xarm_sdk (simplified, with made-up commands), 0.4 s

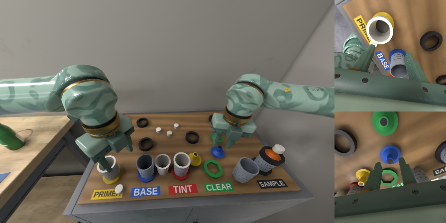R 417 -217 75, 0 0 -100, -25 -97 0, 35. L 362 125 115, -1 1 -100, 80 -60 -1, 63. Base. Camera 180 -4 418, 79 -4 -62, -6 -100 0
right.set_servo_cartesian([416.8, -217.1, 74.8, -179.9, 0.0, -14.6])
right.set_gripper_position(274)
left.set_servo_cartesian([361.5, 124.5, 114.9, -179.5, -0.2, 53.1])
left.set_gripper_position(486)
base.move(0.0, 0.0, 0.0)

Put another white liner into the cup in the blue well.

right.set_servo_cartesian([416.8, -217.4, 74.7, -179.8, 0.0, -14.6])
left.set_servo_cartesian([364.9, 34.9, 112.3, -180.0, 0.2, 57.8])
